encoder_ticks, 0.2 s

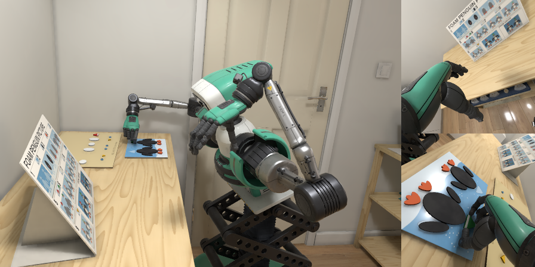R joints 105 98 -79 89 129 -92 -87, 432 -487 5, -1 1 -100, 18 98 1, 20, tips 17 22 106, 18 70 107, 7 44 66, -10 42 59, -21 41 53. L joints 158 90 -66 125 110 -115 40, 339 330 273, 1 0 -100, -100 1 -1, 96, tips 15 12 123, 21 -106 124, 4 -106 125, -13 -107 122, -28 -104 102. Torso joints 67. Base. Camera 653 1096 561, -32 -90 -29, -95 31 7
3244,3162,1148,3057,3513,1001,1060,20,17,22,106,18,70,107,7,44,66,-10,42,59,-21,41,53,3844,3071,1302,3476,3298,739,2502,96,15,12,123,21,-106,124,4,-106,125,-13,-107,122,-28,-104,102,67,0,0,2048

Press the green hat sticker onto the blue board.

3244,3162,1149,3057,3514,1001,1060,22,17,22,106,17,72,107,7,44,70,-10,41,62,-21,41,55,3844,3071,1302,3476,3298,738,2502,96,15,12,123,21,-106,124,4,-106,125,-13,-107,122,-28,-104,102,67,0,0,2048
